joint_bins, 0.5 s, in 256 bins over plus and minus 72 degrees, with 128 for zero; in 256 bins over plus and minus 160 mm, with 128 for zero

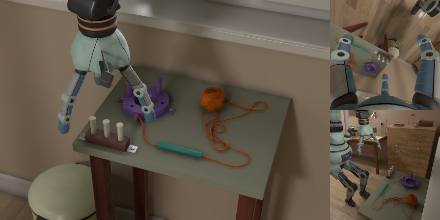R joints 22 19 91 5 59 -115, 462 -189 223, 0 0 -100, 0 100 0, 142, tips 0 -82 147, 71 41 147, -71 41 147. Torso joints 158. Base. Camera -186 -508 777, 75 24 -62, 31 -95 1

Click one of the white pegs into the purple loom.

128 128 129 128 128 128 255 128 128 128 128 128 128 128 128 128 128 227 115 128
